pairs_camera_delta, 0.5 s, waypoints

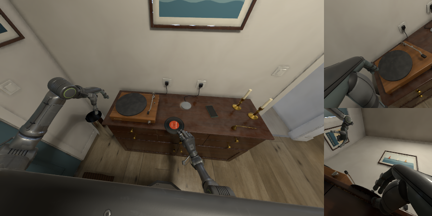R 144 209 887, -43 -53 73, -9 -78 -62, 17, tips 18 40 148, 28 75 149, 7 74 149, -11 48 79, -25 46 71. L -392 -26 699, 0 65 76, -10 75 -65, 114, tips 18 13 147, 28 -124 148, 8 -124 149, -12 -47 79, -26 -46 71. Camera 1611, 0 -65 -76

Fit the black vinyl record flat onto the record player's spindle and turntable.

R: position x=-1 y=-5 z=+4 rotation rx=-0.1 ry=+0.1 rz=+0.0 grip=-1 thumb thumb_x=+0 thumb_y=-1 thumb_z=+1 index index_x=+0 index_y=-2 index_z=+0 middle middle_x=+0 middle_y=-2 middle_z=+1 ring ring_x=-1 ring_y=+0 ring_z=+0 little little_x=+1 little_y=+1 little_z=+0 | L: position x=+0 y=+1 z=-1 thumb thumb_x=+0 thumb_y=+0 thumb_z=+0 index index_x=+0 index_y=+0 index_z=+0 middle middle_x=-1 middle_y=+0 middle_z=+0 little little_x=+0 little_y=+0 little_z=+0
